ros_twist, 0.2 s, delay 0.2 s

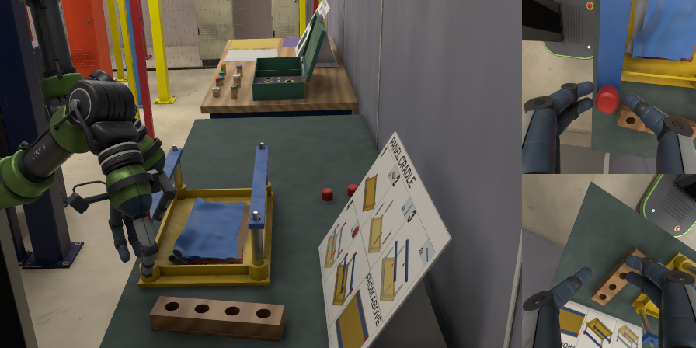R 421 -386 197, 0 0 -100, -59 81 0, 41, tips 0 -30 145, 12 29 147, -12 29 146. L 368 -157 157, -7 1 -100, 100 2 -7, 37, tips 0 27 145, 12 -27 146, -12 -27 146. Base. Camera 671 -1145 668, -7 91 -40, 100 6 -4

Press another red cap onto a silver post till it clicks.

right_twist: {linear: {x: 0.000, y: 0.000, z: 0.000}, angular: {x: 0.00, y: 0.00, z: 0.00}}
right_gripper: {position: 0.042}
right_thumb: {thumb_x: 0.000, thumb_y: 0.000, thumb_z: 0.000}
right_index: {index_x: 0.000, index_y: 0.000, index_z: 0.000}
right_middle: {middle_x: 0.000, middle_y: 0.000, middle_z: 0.000}
left_twist: {linear: {x: 0.002, y: 0.001, z: 0.022}, angular: {x: 0.00, y: 0.00, z: 0.00}}
left_gripper: {position: 0.043}
left_thumb: {thumb_x: 0.000, thumb_y: 0.000, thumb_z: 0.000}
left_index: {index_x: 0.000, index_y: 0.000, index_z: 0.000}
left_middle: {middle_x: 0.000, middle_y: 0.000, middle_z: 0.000}
cmd_vel: {linear: {x: 0.000, y: 0.000}, angular: {z: 0.00}}
